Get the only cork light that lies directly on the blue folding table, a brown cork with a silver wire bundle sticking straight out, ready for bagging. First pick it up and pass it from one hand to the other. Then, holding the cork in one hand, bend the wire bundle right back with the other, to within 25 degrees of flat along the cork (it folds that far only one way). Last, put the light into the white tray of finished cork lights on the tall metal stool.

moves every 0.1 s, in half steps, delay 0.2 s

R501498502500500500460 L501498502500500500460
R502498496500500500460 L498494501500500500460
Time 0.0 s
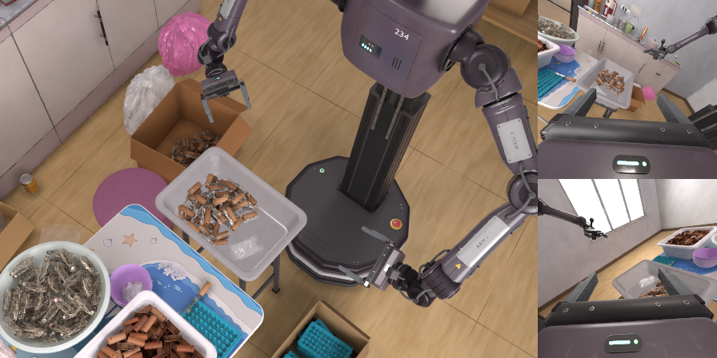C560 R486882524531512406407524473110e504797605 L569876414426526562551462577110e659800416

R500494487503502500460 L497486503500498497460
R496490470507506502460 L490470503501496494500
R492486452510510502460 L481456505501494489460
R490480431514512501466 L472438507501490486460
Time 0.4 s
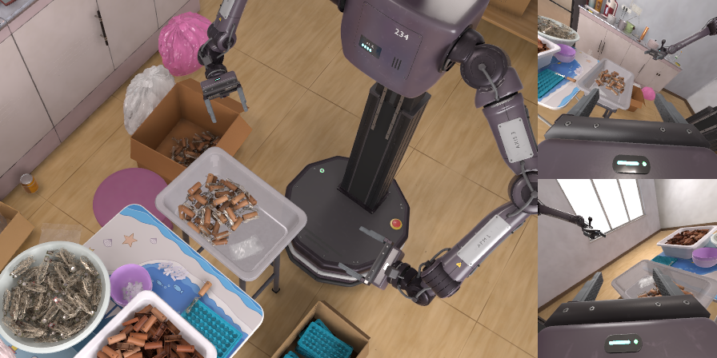C560 R486881520529515405406524475076e503795605 L567873414426527561549460578086e661798417

R486476416518516500500 L465424508502488483462
R484474407520518502500 L461416509502488480500
R484474405521518504500 L459410510502488480500
R481472404521518504500 L461410509503488482500
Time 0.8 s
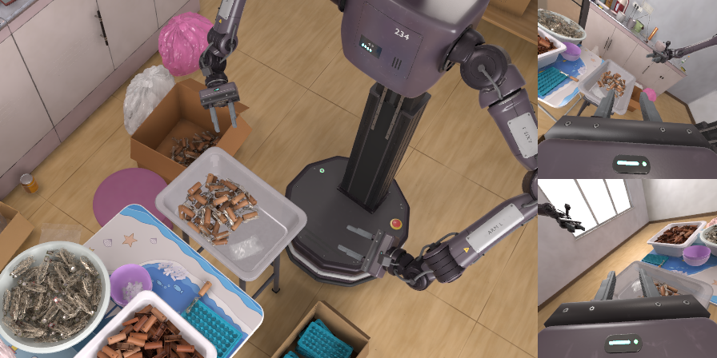C560 R483877502518527405404525489042e500791604 L560857416425536555537453581033e669792418

R481472404521518504500 L461412509503488482500
R483472406521518504500 L461412509502488480500
R483472406521518504500 L459410510502486480500
R483472406523518502500 L459410510502486480500
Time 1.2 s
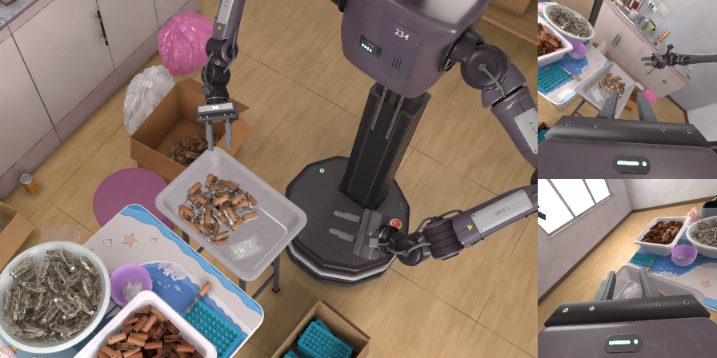C560 R479871483506540409403523504042e497792601 L552840417426545550524448582033e670788417

R484474407521518501500 L460410512502488480500
R482474409520518502500 L461410509502488480500
R481474407521518504500 L462412510502488480500
R481472407521518504500 L460412512502488480500
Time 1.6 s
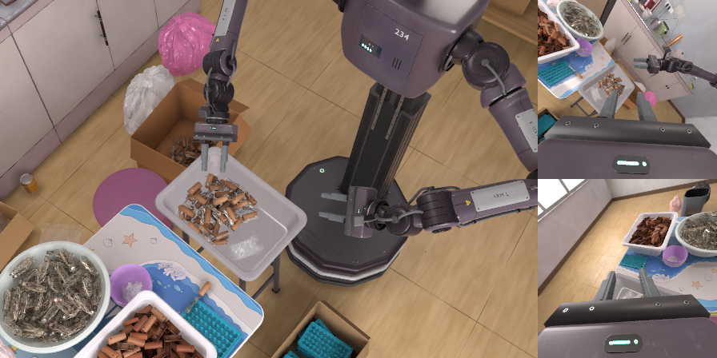C560 R475865459492555417404520522042e495806589 L541818419429557542505444583033e663785412

R484470407521518504500 L462412510502488480500
R485470409523518502500 L466420509502490483500
R484470407521518501500e494528363 L472434510501490486500e441452481
R485470409520518502500e500514358 L482452510501492489500e461450488
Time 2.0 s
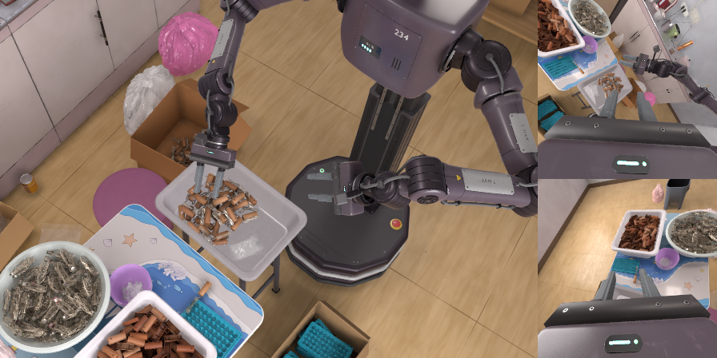C560 R471859438480568429408512537042e492816564 L533800420435566537489443582033e647779406

R486470410521518504500e503496358 L491468505501496494500e477464493
R488470422518516503500e508484370 L498484504500498497500
R491476435515514503500 L501494502
R493482454511510501500 L503498503
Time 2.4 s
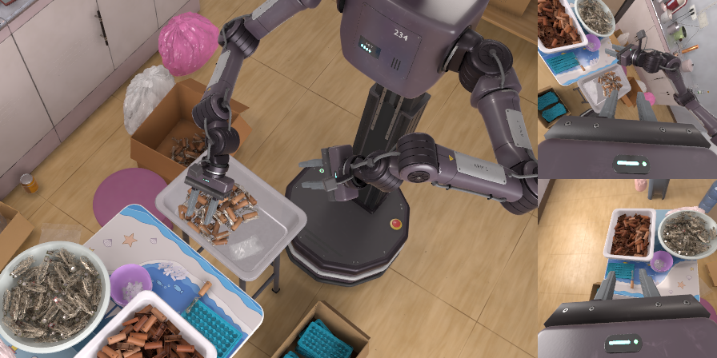C560 R468853418471577443414504550042e494816535 L529792421437570535482444581033e642771404

R496488473507506502500
R498492488
R499496498500502500500
hold
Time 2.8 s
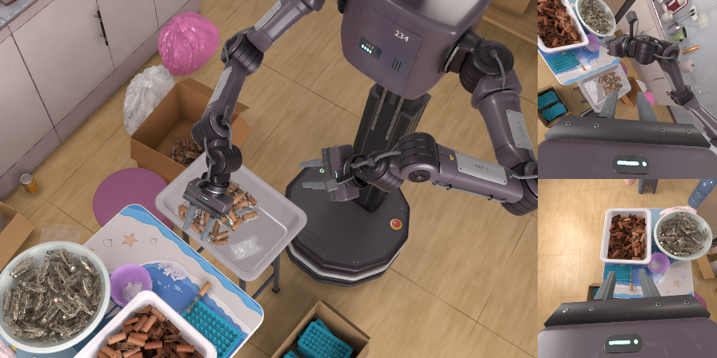C560 R467851410467580450416500555042e495813523 L530792421437570535482444581033e642771404

hold
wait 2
R501498504
R501498507 L501498504
hold
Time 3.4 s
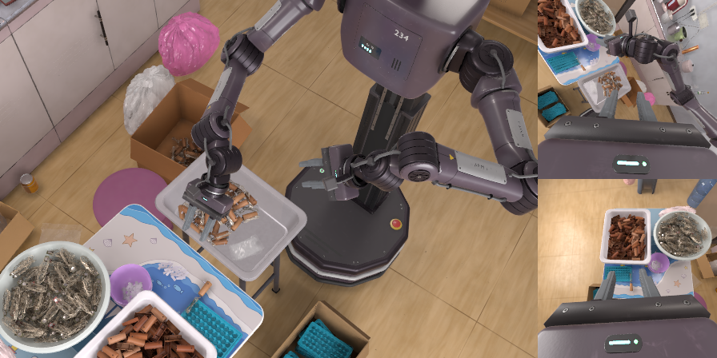C560 R467851410467580450417500555042e495813523 L530792421437570535482444581033e642771404

hold
L501498504
hold
hold
R501502502 L501502504
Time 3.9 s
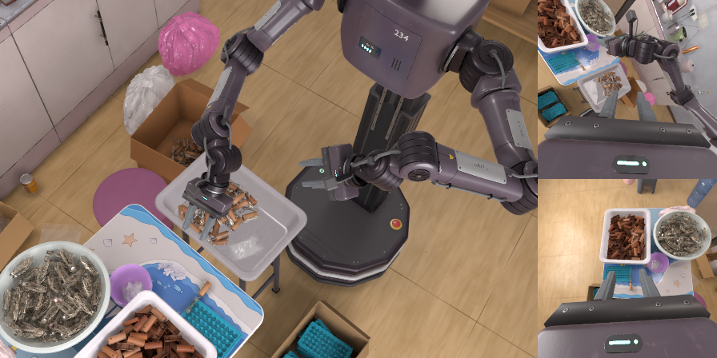C560 R467851411467580450417500555042e495813524 L530792421437570535482444581033e642771404

R501508502e501508494 L501510504e494510499
R501516504e501518494 L501518502e494518499
R501524504e501526494 L501524502e494526499
R501528502e501530494 L501528502e494532499
R501536502e501534494 L501536504e494538499
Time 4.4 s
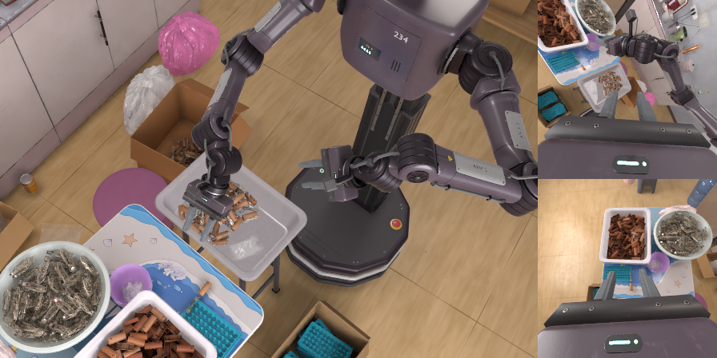C560 R467853411467580450417500555042e495815524 L530795421437570535482444581033e642773404

R500542503e499536496 L501542504e494542499
R501548504e500538497 L503548503e497544500
R501544504e500538497 L501546502e497542500
R501540502e499538496 L500542503e494540499
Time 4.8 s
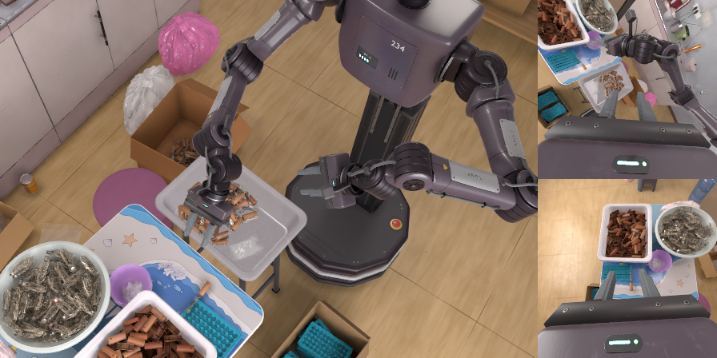C560 R467863411467580450417500555042e495825524 L530804421437570535482444581033e642784404

R501540502e501540494 L501540504e494542499
R501540502e501540494 L501538504e494542499
R500538503e501538494 L501538502e494542499
R500538503e499538496 L501540502e494542499
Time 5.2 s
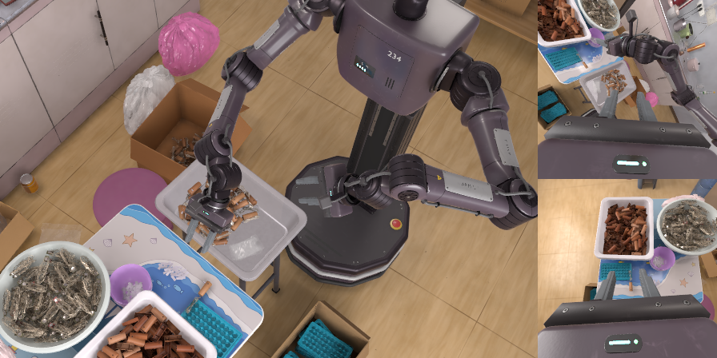C560 R467873411467580450417500555042e495835524 L530814421437570535482444581033e642793404

R503540503e499540496 L501542504e494544499
R503542503e501542494 L501542504e494544499
R501542502e501540494 L500542503e494544499
R500540503e501540494 L500540503e494542499
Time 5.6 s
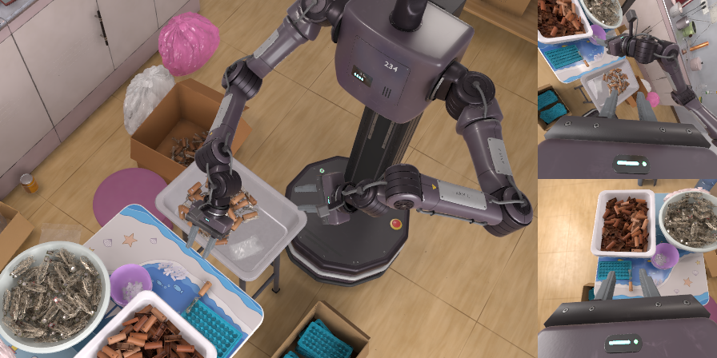C560 R467882411467580450417500555042e495844524 L530824421437570535482444581033e642803404

R500540503e501540494 L501540502e494542499
R503538503e501540494 L503538503e494542499
R503540503e501540494 L503542503e494544499
R501540502e501540494 L500540503e494542499
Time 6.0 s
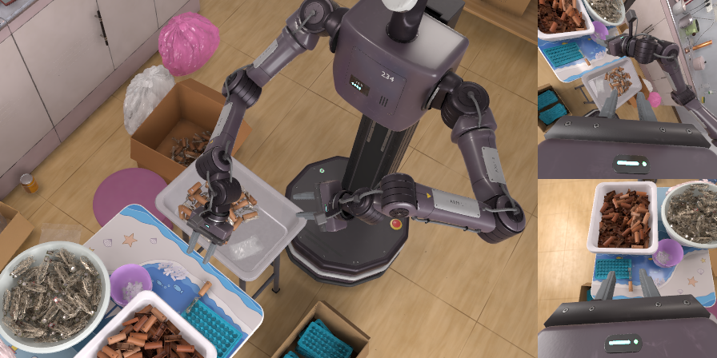C560 R467892411467580450417500555042e495854524 L530833421437570535482444581033e642812404

R500542503e501540494 L500542503e494542499
R500538503e501540494 L500540503e494542499
R500540503e501540494 L503540503e494544499
R501542502e502540496 L503542503e494544499
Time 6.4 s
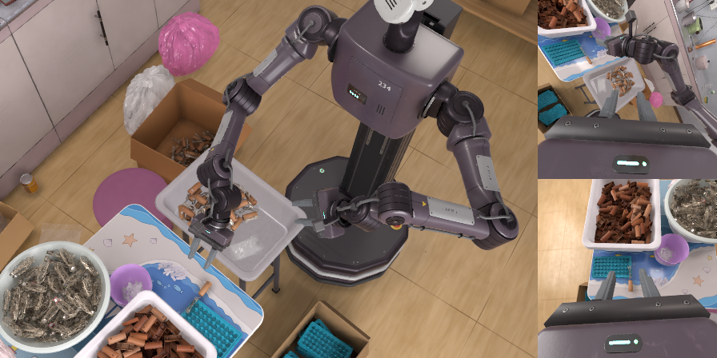C560 R467901411467580450417500555042e495863524 L529843421437570535482444581033e642822404

R501540502e500538497 L501540502e494540499
R501536502e499536496 L500536503e494538499
R500536503e499538496 L500538503e494540499
R501538504e499540496 L501540504e494542499
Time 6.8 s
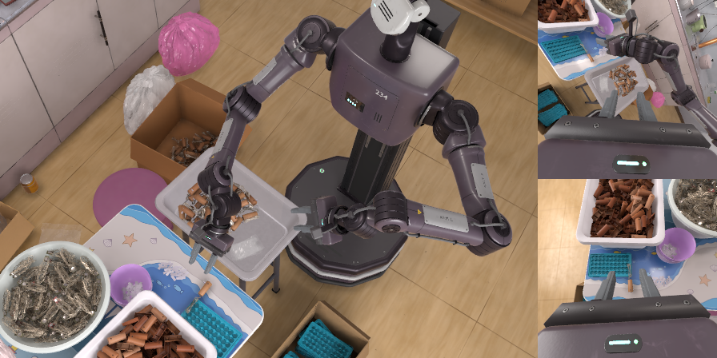C560 R467910411467580450417500555042e495870524 L530851421437570535482444581033e642829404

R501542502e500542497 L501542502e497544500
R501540502e502540496 L501540502e494542499
R501538502e502538496 L501538502e494540499
R500536503e499536496 L500536503e494538499
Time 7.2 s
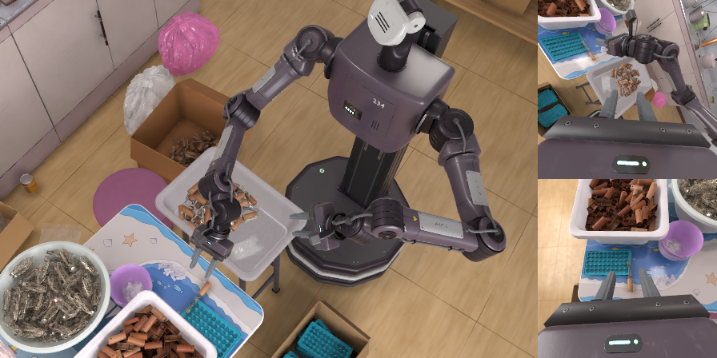C560 R467918411467580450417500555042e495879524 L529860421437570535482444581033e642838404

R500538503e499538496 L503538503e494540499
R501538502e499540496 L501538502e494542499
R501542502e502542496 L501542502e496544501
R501540502e502540496 L500542503e497542500
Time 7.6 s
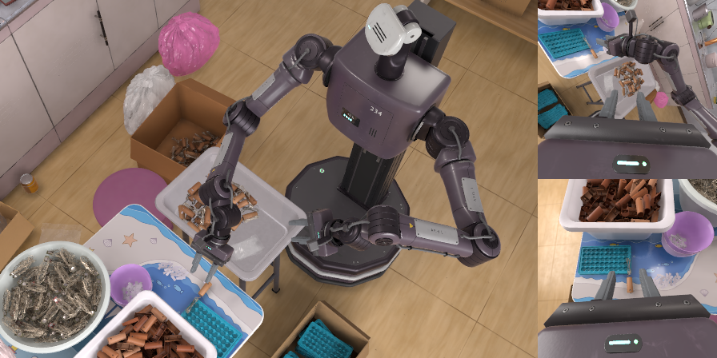C560 R467927411467580450417500555042e495888524 L530869421437570535482444581033e642847404

R500536503e500538497 L501538504e494538499
R501528502e499536496 L503530503e494536499
R501522502e501532494 L501522502e493532498
R501514502e501522494 L500514503e493520498
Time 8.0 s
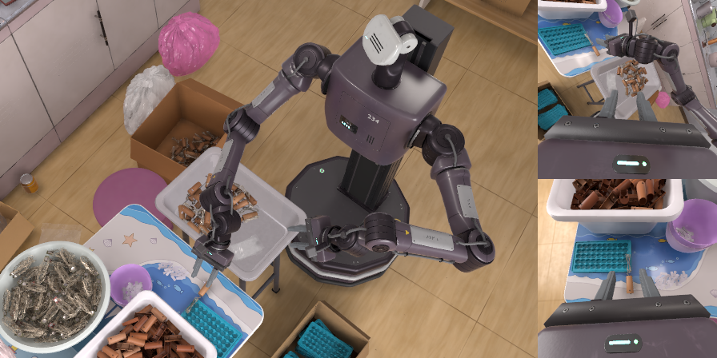C560 R467936411467580450417500555042e495897524 L530878421437570535482444581033e642856404

R501508504 L500508503e494510499
hold
hold
hold
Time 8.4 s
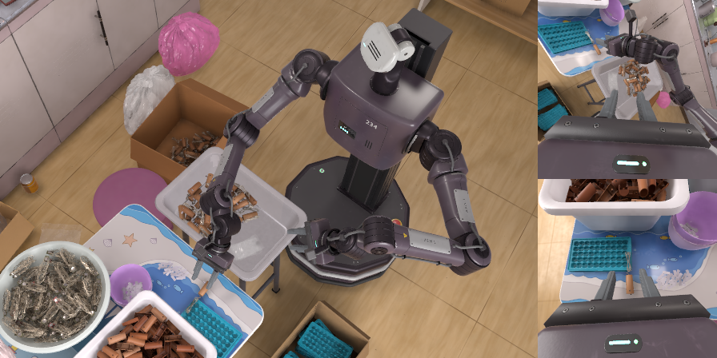C560 R467940411467580450417500555042e495902523 L529881421437570535482444581033e642860404

R500506500503500497500
R500510500506500495500
R500518500514500491500
R498526501520500486500
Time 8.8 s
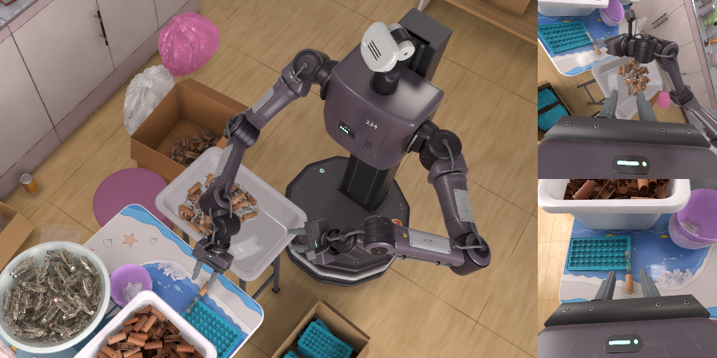C560 R467941411468582452417500555042e496902522 L529882421437570535482444581033e642860404

R499532498525502483500
R500538500526502481500
R503542500523500484500
R501546502515500490500
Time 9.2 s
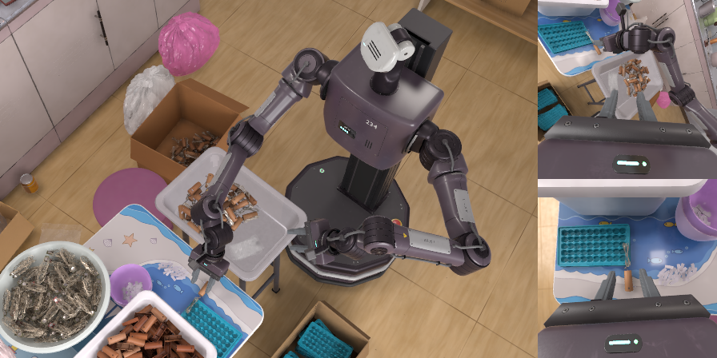C560 R466949410478592467417500556042e499895509 L529882421437570535482444581033e642860404

R501544504507500496500
R501538504502500499500
R500528503
R501520504
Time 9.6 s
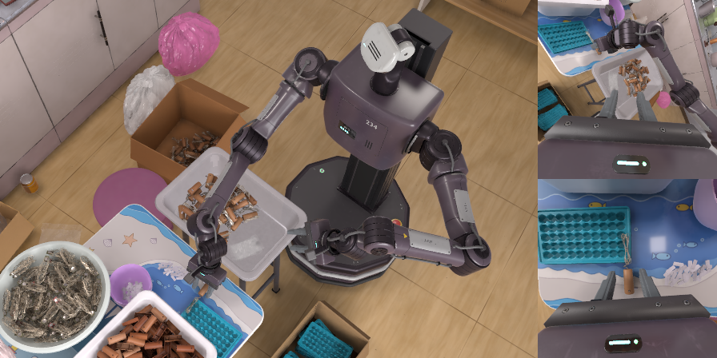C560 R466958410483595475417500556042e502891503 L530882421437570535482444581033e642860404

R501510504
hold
hold
R501498502500500500470
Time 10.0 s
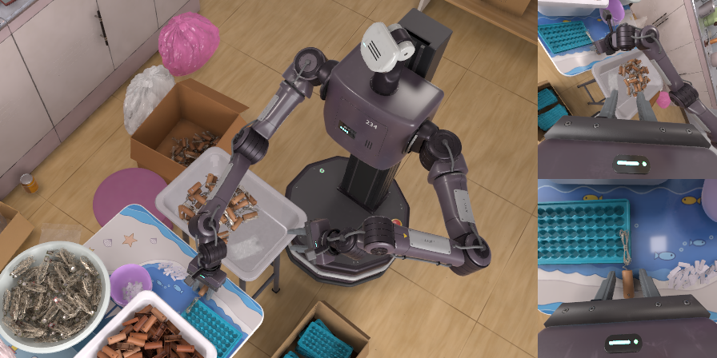C560 R466962410483595474417500556042e502892503 L530882421437570535482444581033e642860404

hold
hold
hold
hold
hold
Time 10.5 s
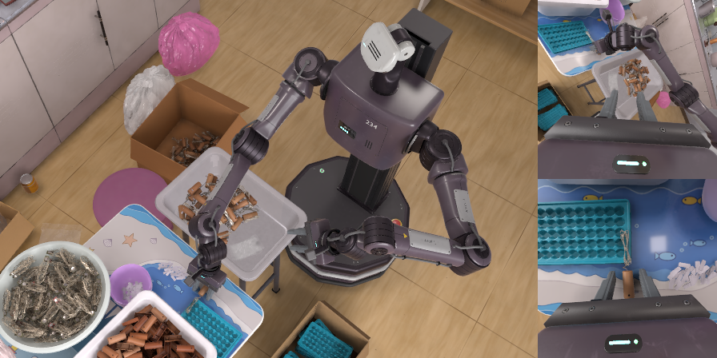C560 R466962410483595475417500556036e502891503 L530882421437570535482444581033e642860404

hold
hold
R501498504500500500494
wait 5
R504496502
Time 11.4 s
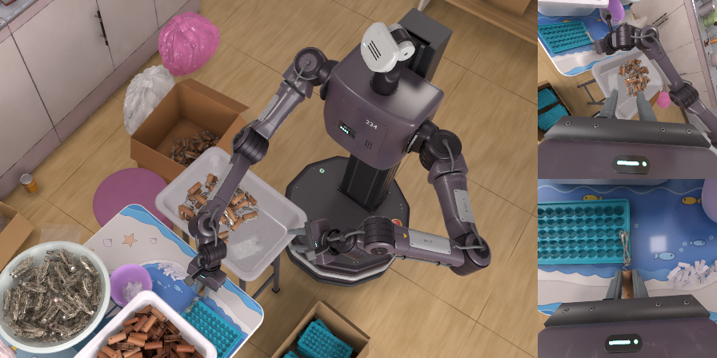C560 R466962410483595475417500556017e502891503 L530882421437570535482444581033e642860404

hold
hold
R501498504
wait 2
Re498486491
R501498502e494472487
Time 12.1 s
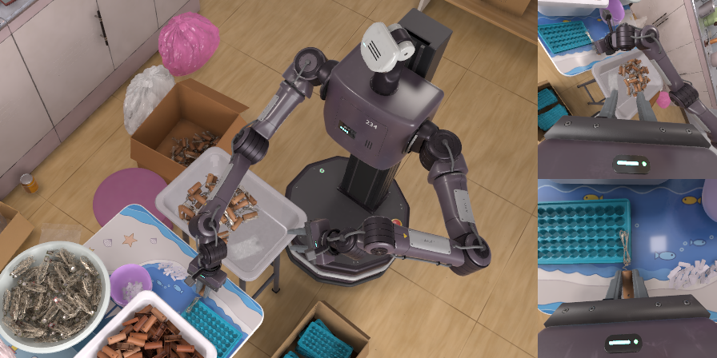C560 R466961410483595475417500556017e502892503 L530882421437570535482444581033e642860404

Re493466485
Re495466484
Re495460481
Re495448475
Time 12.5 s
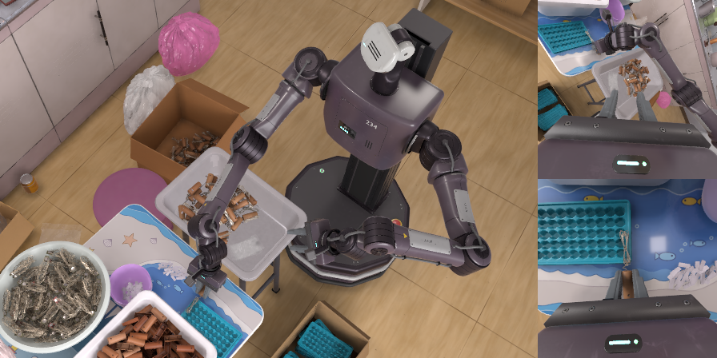C560 R466961410483595475417500556017e501889502 L530882421437570535482444581033e642860404

Re494438471
Re495428465
R503498503e497420461
Re496410457
Re502428465
Re505454475
Re510474484
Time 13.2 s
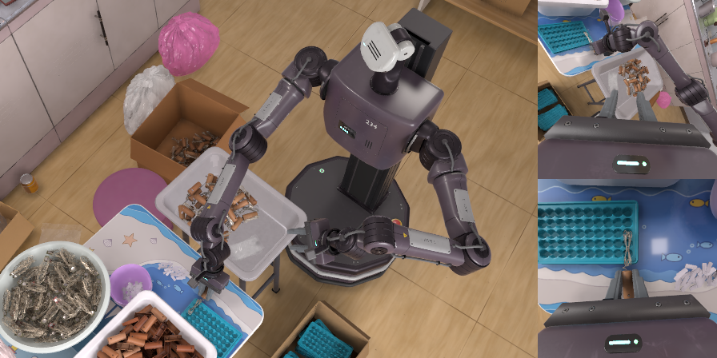C560 R468962408483595473416500555017e500881499 L530882422437570535482444581033e642860404

Re511482488
R504494505
R504484505
R502466506
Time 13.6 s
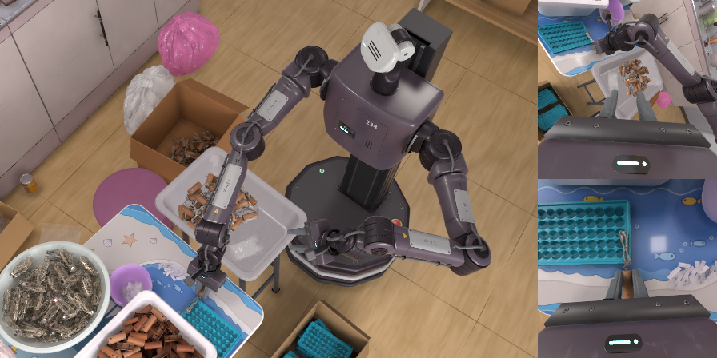C560 R466961410483595475417500556017e500874496 L529881421437570535482444581033e642860404

R502442506e482468510
R505422506499502498500
R506406508496506495500
R512404511494510492500
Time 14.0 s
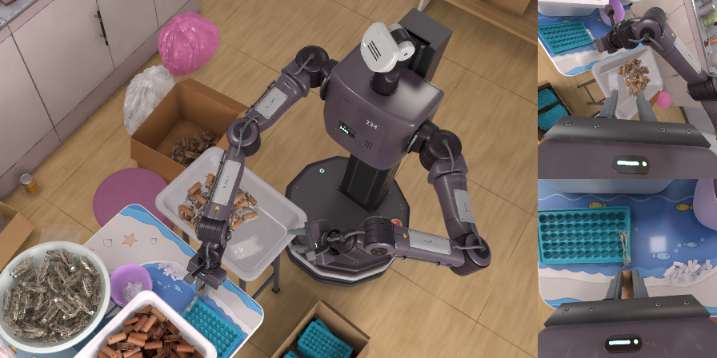C560 R467952410483595474417500556017e495867499 L530882421437570535482444581033e642860404

R520416518493518488500
R525434521489524483500
R526458520488526482500
R528476518488528482500
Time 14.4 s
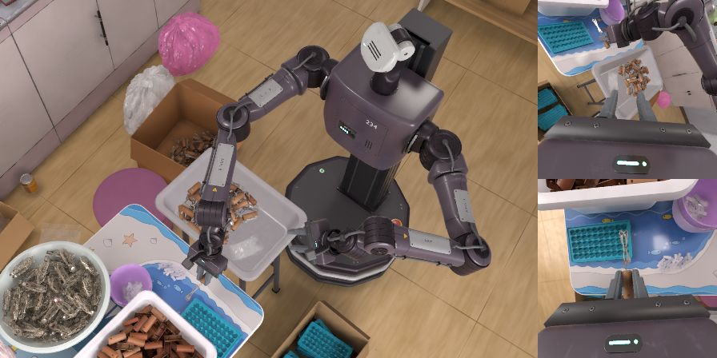C560 R470933412486595471424509564017e487861507 L530882421437570535482444581033e642860404

R528484518488528482500
R526484520485528481500
R526484520485528481500
R526484520488526482500
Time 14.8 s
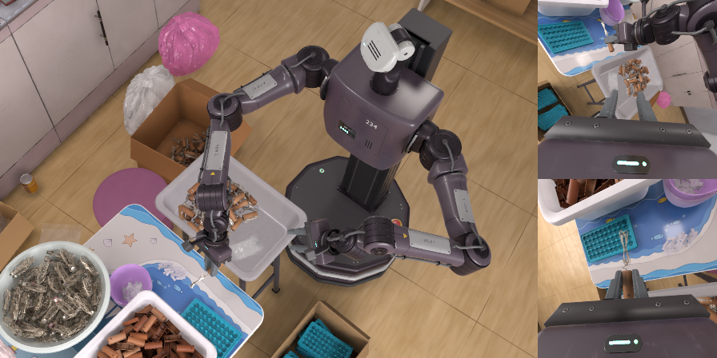C560 R476927416493593464442525577017e481864516 L530882421437570535482443581033e642860404

R528484518488526482500
R528484518485528481500
R525484518485528481500
R525484518488526482500
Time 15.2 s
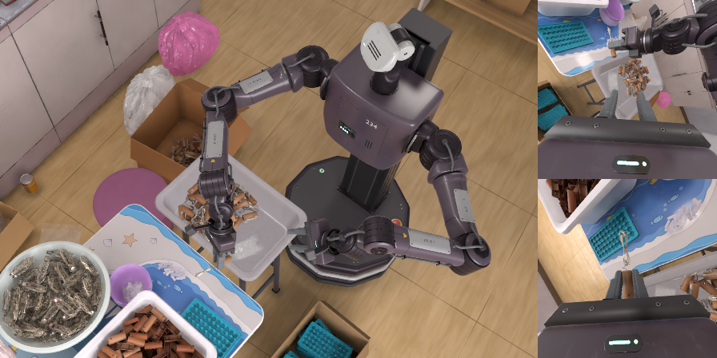C560 R481924420497590456463540584017e478868526 L530882421437570535482444581033e642860404

R527484517488526482500
R525484518486528483500
R526484520486528483500
R526484520488528482500
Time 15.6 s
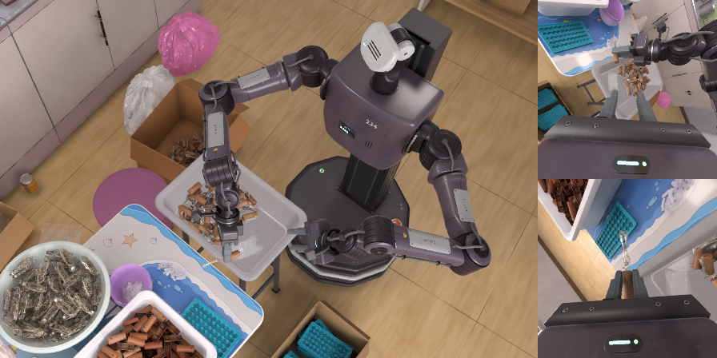C560 R487921424499585447488553584017e476872534 L529882421437570535482444581033e642860404

R525482518486526480500
R525484518485526481500 L500502503
R525484518486528483500 L491510508
R525482518488528482500 L480522514500502500500
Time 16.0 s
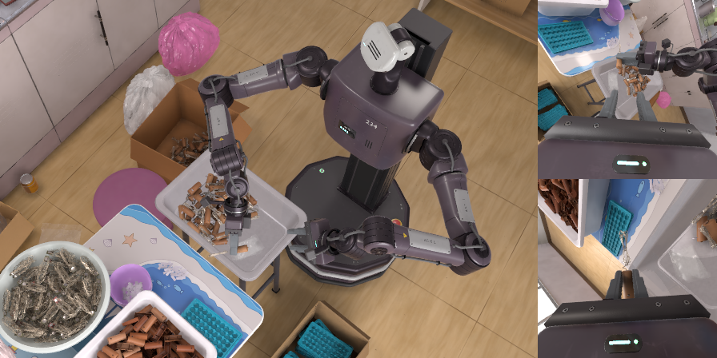C560 R492917428498579439513561578017e475876542 L529882421437570535482444581033e642861404

R522482518488526482500 L465540521
R522486518486526483500 L453552528502502499500
R521486516489524486500 L450554530502502499500
R516488513491518489500 L456548525
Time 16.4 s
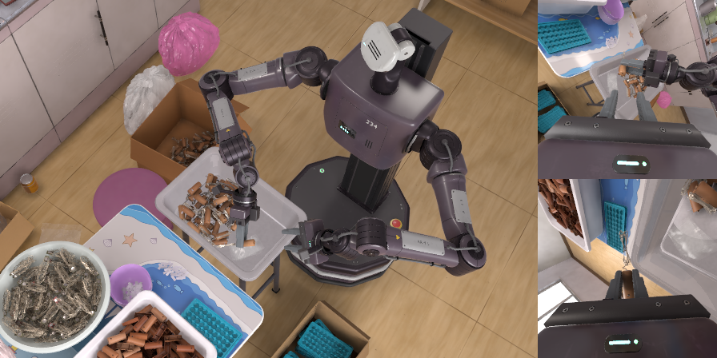C560 R497914432495573432538564567017e476878548 L523889425438570536483443581033e635864404

R512492508494512492500 L471534518
R508496506496506495500 L484520513
R504496505 L494506505
hold
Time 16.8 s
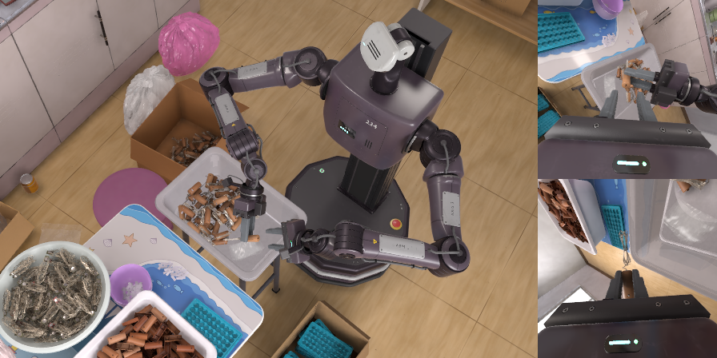C560 R500912434492570429550565558017e476879550 L515897429439570537483443580033e630867405

R501498502500500500500
hold
hold
L501498502500502500500
R502500499 L503498500
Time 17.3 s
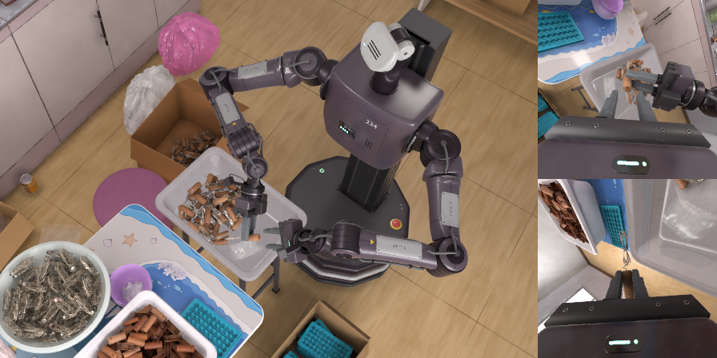C560 R500912434492569428551565557017e476879551 L514898430438570537483443580033e629868405

hold
hold
hold
L497504505
L489512509500498500500
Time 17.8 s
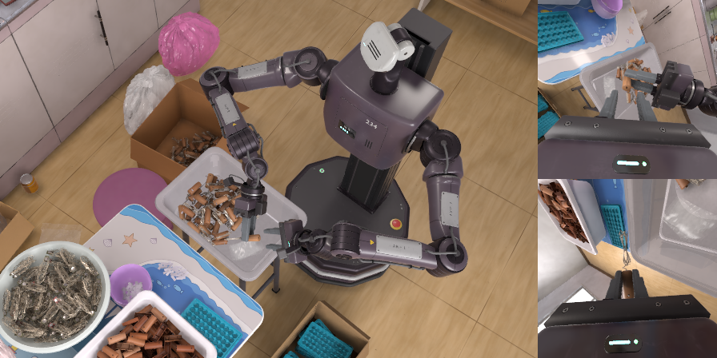C560 R500912434492569428551565557017e476880551 L514898429439570537484443580033e629867405

L480524514
L475532517
L475530517500498500500
L480522514
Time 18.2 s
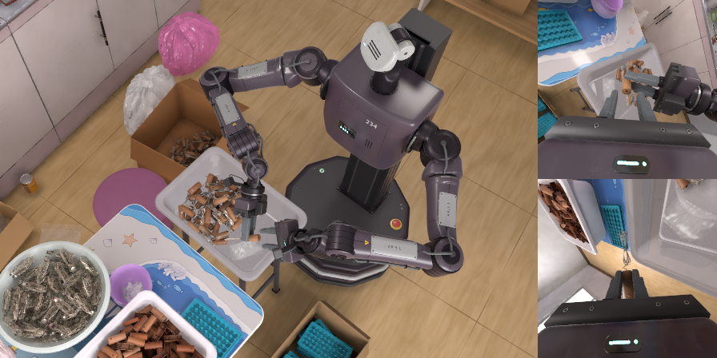C560 R500912434492569428551565557017e476880551 L511902431439570537483443580033e627869405

L486516511
L491512508
L497506505
L500502503
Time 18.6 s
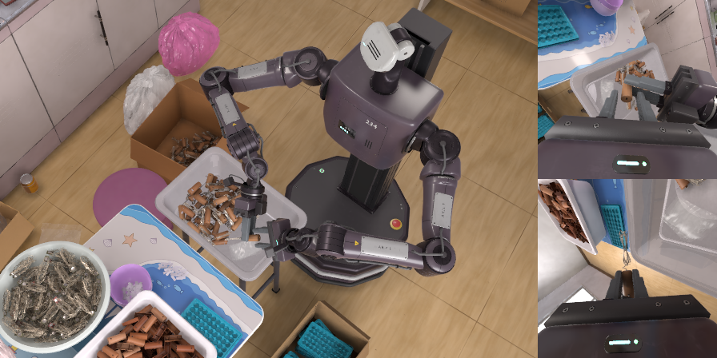C560 R500912434492569428551565557017e476880551 L506908434438570536483443580033e622872406

hold
L503498500499500498479
hold
hold
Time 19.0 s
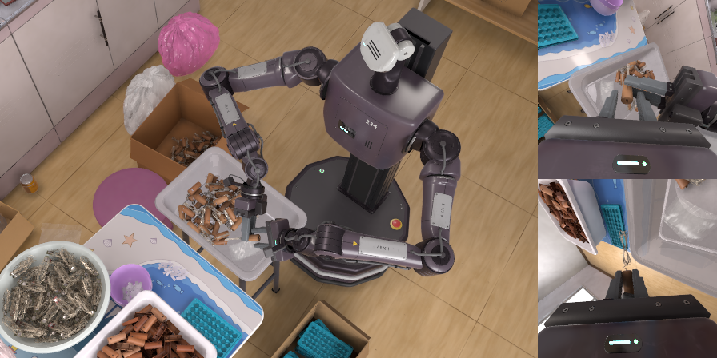C560 R500912434492569428551565557017e476880551 L506908434439570536482443580033e622872406

hold
hold
hold
hold
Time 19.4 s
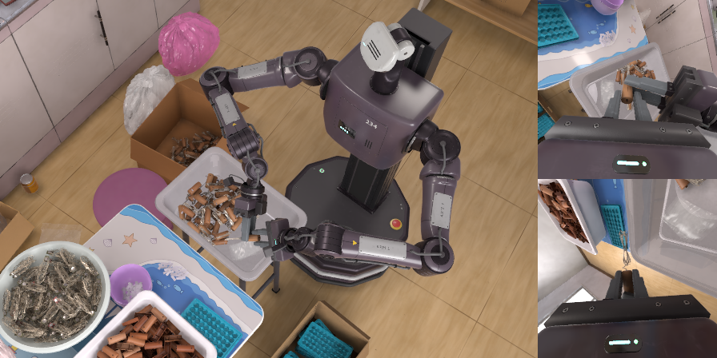C560 R500912434492569428551565557017e476880551 L506908434439570536482443580019e622872406

hold
L501498502501500502492
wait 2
R503498500500500500540
R503498500500500500540
R503498500499500498540
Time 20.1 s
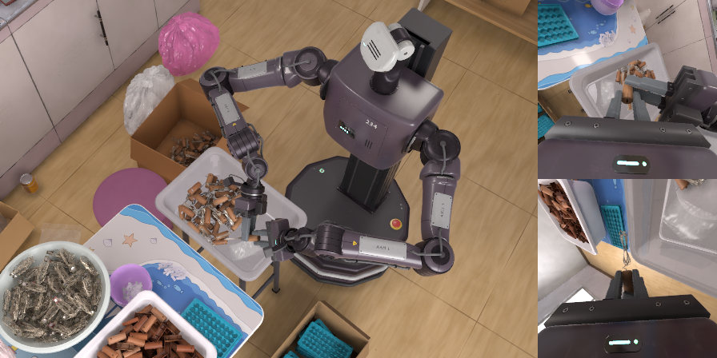C560 R500912434492569428551565557017e476879551 L506908434439570536482443580019e622872406

R500498500499500498536
hold
hold
hold
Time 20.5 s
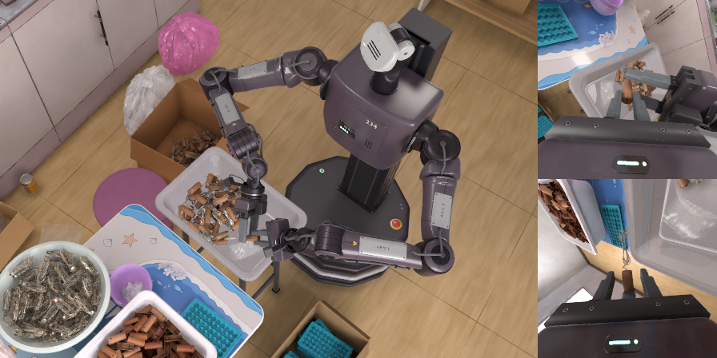C560 R500912434492569428551564557053e476880551 L506908434438570536482443580019e622872406

hold
hold
hold
R498500501499498498500
R494502499495496497500
